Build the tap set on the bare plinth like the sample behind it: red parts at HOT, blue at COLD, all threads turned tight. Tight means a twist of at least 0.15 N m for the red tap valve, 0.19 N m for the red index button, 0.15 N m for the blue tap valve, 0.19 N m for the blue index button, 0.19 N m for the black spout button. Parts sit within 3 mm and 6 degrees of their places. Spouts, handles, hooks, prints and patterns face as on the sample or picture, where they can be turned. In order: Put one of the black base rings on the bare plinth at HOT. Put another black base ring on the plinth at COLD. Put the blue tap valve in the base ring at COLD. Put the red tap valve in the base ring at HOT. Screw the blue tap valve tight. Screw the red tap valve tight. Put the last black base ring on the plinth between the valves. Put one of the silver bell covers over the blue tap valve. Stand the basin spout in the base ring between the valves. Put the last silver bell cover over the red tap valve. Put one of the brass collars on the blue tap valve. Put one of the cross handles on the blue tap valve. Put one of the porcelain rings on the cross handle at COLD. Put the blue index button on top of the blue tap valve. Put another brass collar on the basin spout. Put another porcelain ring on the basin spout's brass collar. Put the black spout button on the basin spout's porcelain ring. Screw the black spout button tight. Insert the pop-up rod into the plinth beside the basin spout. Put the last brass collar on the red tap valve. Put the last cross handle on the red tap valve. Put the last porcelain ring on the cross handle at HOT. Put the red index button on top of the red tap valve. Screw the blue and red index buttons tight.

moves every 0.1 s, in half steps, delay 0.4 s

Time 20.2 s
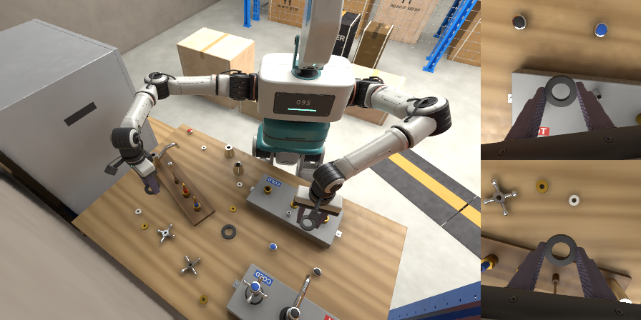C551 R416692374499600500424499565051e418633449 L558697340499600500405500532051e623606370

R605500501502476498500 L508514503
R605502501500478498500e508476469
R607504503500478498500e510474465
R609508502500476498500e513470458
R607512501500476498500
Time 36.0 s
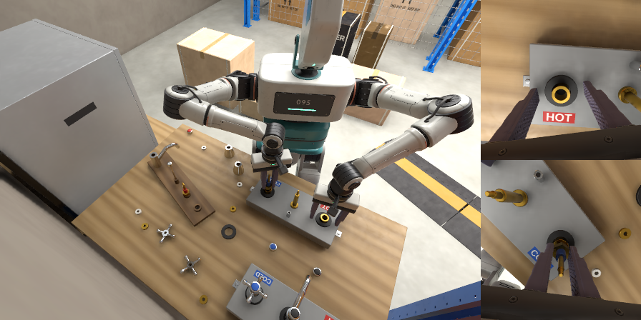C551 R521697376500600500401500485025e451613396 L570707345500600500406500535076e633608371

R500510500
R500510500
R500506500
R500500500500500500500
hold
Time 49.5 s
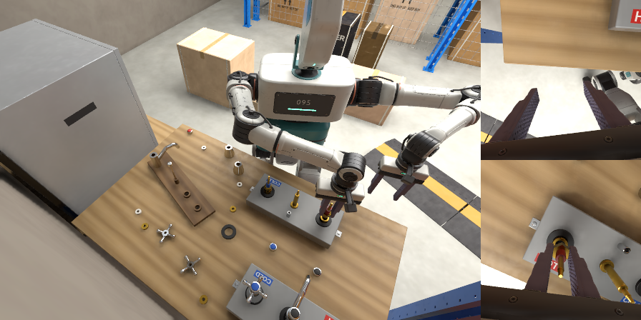C551 R570697345500600500403500522025e503624379 L625698365500600500406500535076e686628410

R500502502
R500506502
R498508500
R500508500
R500508500
R500508500
R500508500
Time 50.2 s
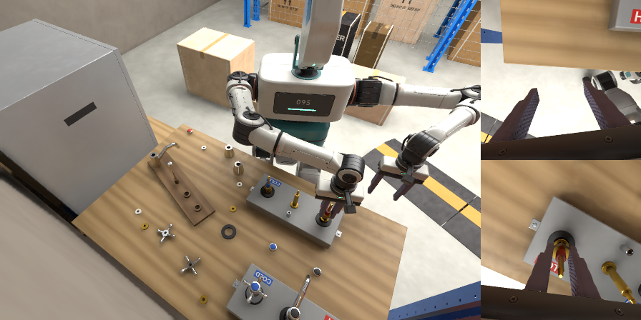C551 R570698345500600500403500523025e503624379 L625698365500600500406500535076e686628410

R500508500
hold
hold
R500504500498528502500e504488503
R498504500500560502500
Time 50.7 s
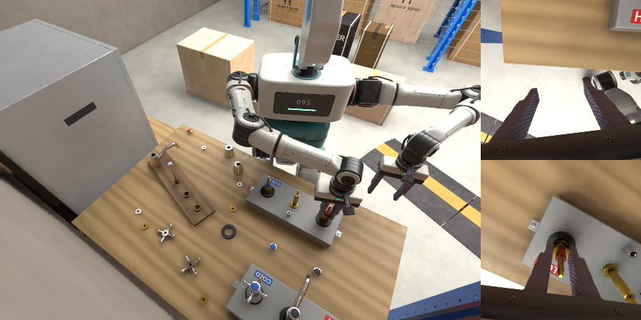C551 R570700345501600500403501523025e503625379 L625698365500600500406500535076e686628410

R498504500500586502500
R498504500500602502500
R500504500500610502500
R500504500500612502500
R500504500502612500500
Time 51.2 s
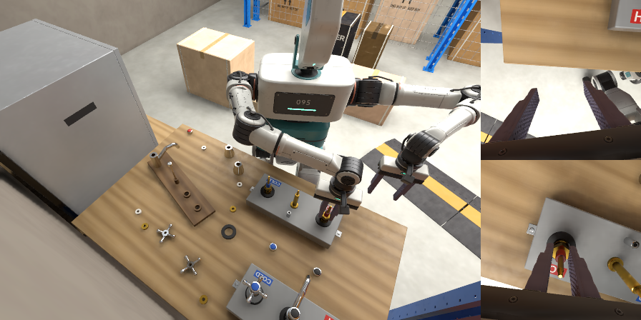C551 R570700345500600500413500550025e503623379 L625698365500600500406500535076e686628410

R500504500502612500500
R500504500500612500500e507478507
R500504500500612500500
R500504500502612500500
R500504500502612500500
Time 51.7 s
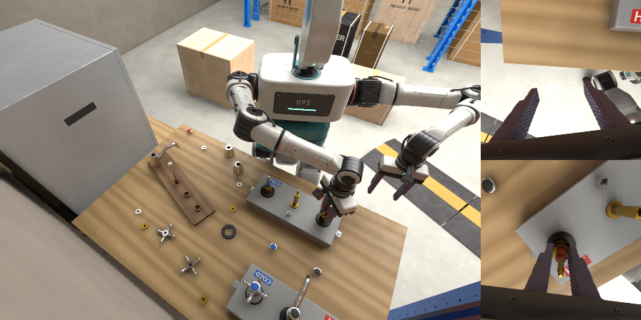C551 R570700345500600500497500600025e504620380 L625698365500600500406500535076e686628410

R500504500500612500500
R500504500500612502500
R500504500502612500500
R500504500500612500500
R498504500500612500500
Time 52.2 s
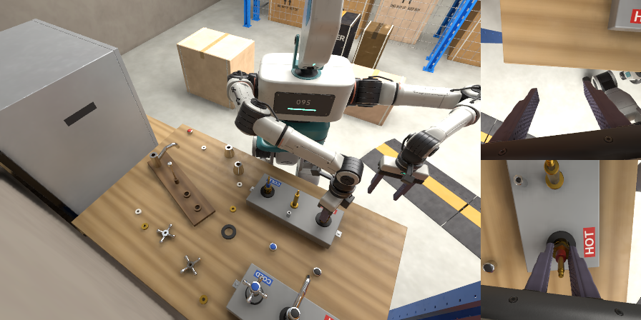C551 R570700345500600500585500553025e506615382 L625698365500600500406500535076e686628410

R498504500502610500500
R498504500502610500500e506498501
R498504500502612500500e499506496
R498504500502612500500
R498504500502608502500
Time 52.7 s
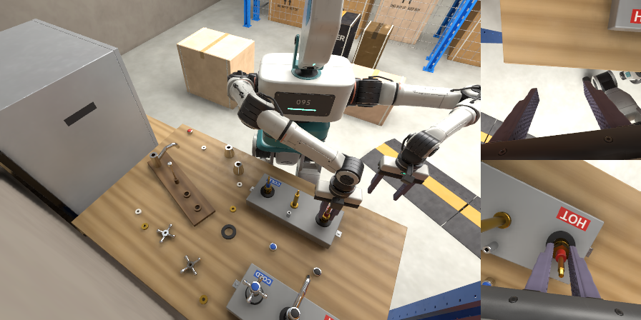C551 R570700345500600500593500462025e508612383 L625698365500600500406500535076e686628410

R498504500502592502500
R498504500500572500513
R498504500500540500500
R498504500502514502500
hold
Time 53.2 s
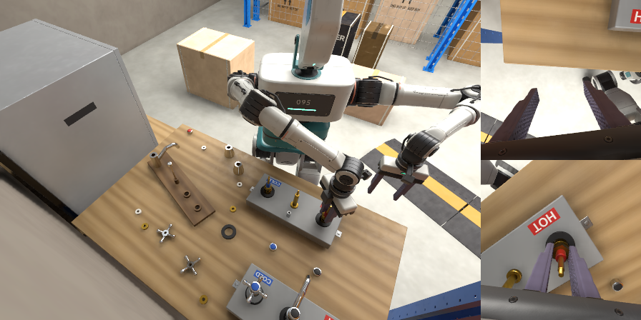C551 R570700345500600500507500400025e511609385 L625698365500600500406500535076e686628410

R500500500500500500500
hold
hold
hold
hold
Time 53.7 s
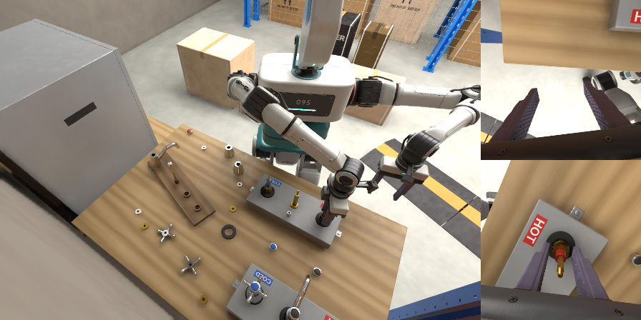C551 R570701345500600500481500402038e512608385 L625698365500600500406500535076e686628410

R500500500500468500500
R500500500500432500500
R500500500500408500500
R500500498500396500500
R500502500500392500500
R500500500500390498500
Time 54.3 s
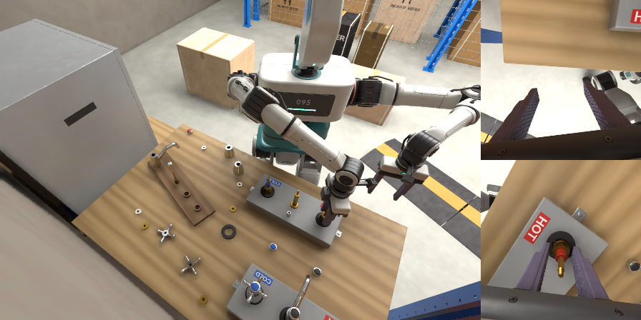C551 R570701345500600500498500400038e511609385 L625698365500600500406500535076e686628410

R500500500500388498500
R502500500498388500500
R500500500498390500500
R500500500500390500500
R500500500500390500500
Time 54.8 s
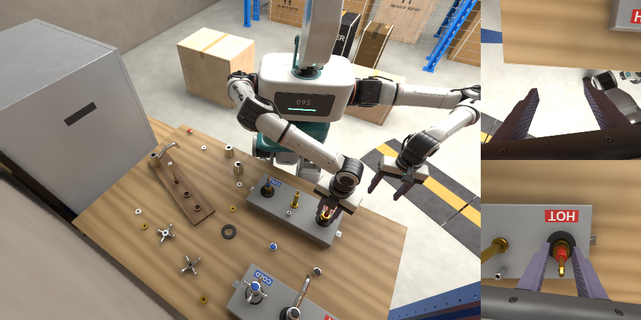C551 R569701345500600500588500452038e507615382 L625698365500600500406500535076e686628410

R500500500500390500500
R500500500500390500500
R500502500500390498500
R500500500500390500500
R500500500500388500500
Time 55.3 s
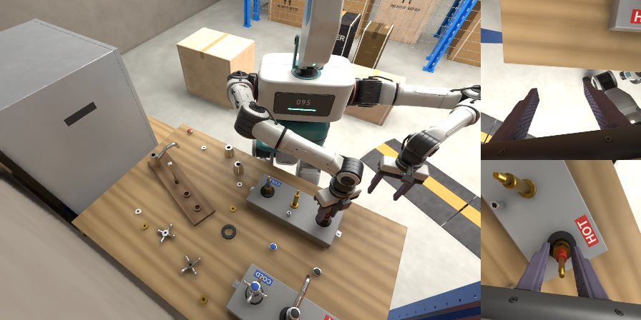C551 R570701345500600500586500552038e505620380 L625698365500600500406500535076e686628410

R500500500500388500500e498508498
R500500500500390500500
R500500500500390500500
R500502500500390500500
R500500500500390500500
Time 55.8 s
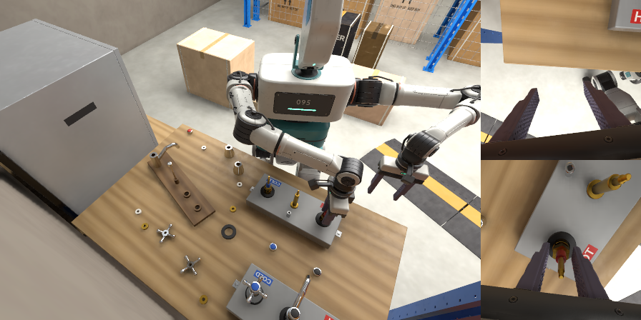C551 R570701345500600500498500600038e503624379 L625698365500600500406500535076e686628410

R500500500500390500500
R500500500500402498500
R500498500500420500500
R500486500500454500500
R502470502500484500500
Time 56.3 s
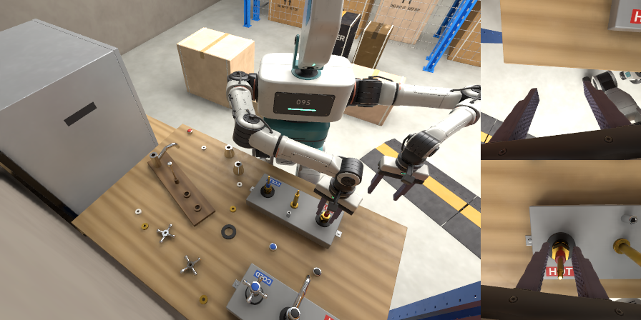C551 R570701345500600500419500558038e503626378 L625698365500600500406500535076e686628410

R500444500
R500422500500500500508
R498420500
R491430505
R468448520500494500500e463462509
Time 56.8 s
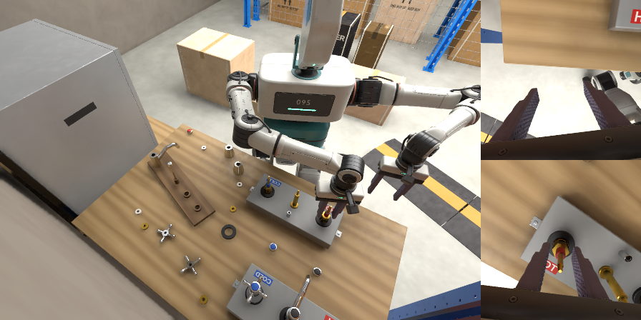C551 R570696345500600500401500513038e502627378 L625698365500600500406500535076e686628410

R446466535500486500500e434470506
R433482543500476500500
R429492545500468502500
R429498545500464502500
R427498546502464500500
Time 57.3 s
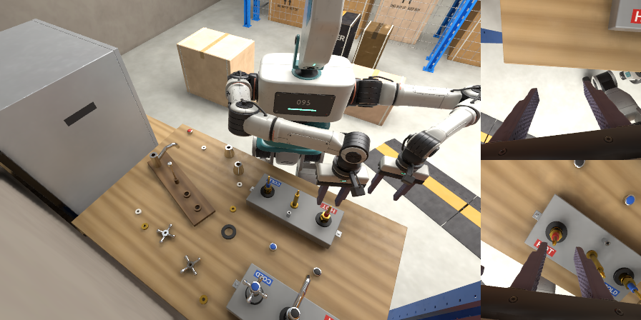C551 R563677349500600500400500508046e495615381 L625698365500600500406500535076e686628410

R427500548502466500500
R427500548502466502500
R429500547502464502500
R429500545502464502500e429506531
R427508546502472502500e428508537
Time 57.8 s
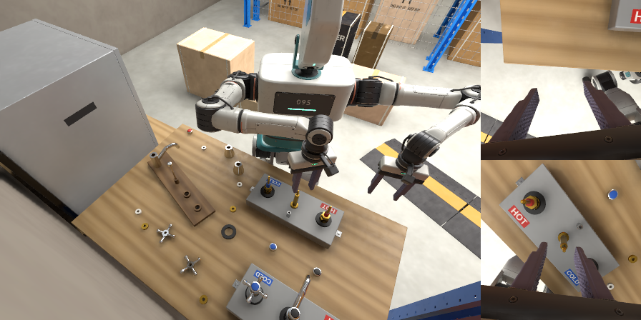C551 R544676361501600499403501477046e472615385 L625698365500600500406500535076e686628410

R431516543500480502500
R454522532
R476522515502496500500
R493514505
hold
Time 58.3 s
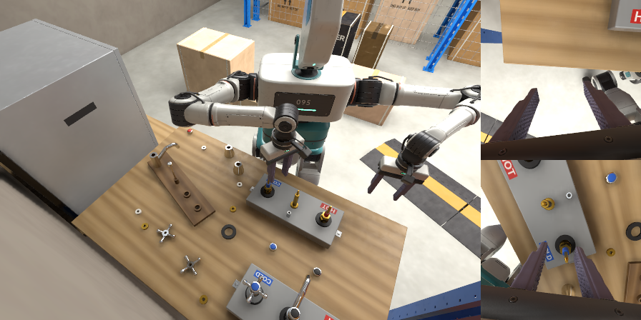C551 R524678374500600499413500451046e452618394 L625698365500600500406500535076e686628410

hold
R500500500
R498502500 L498498498500500500470
R500512500 L487494496
R500524500 L475488491500496500500
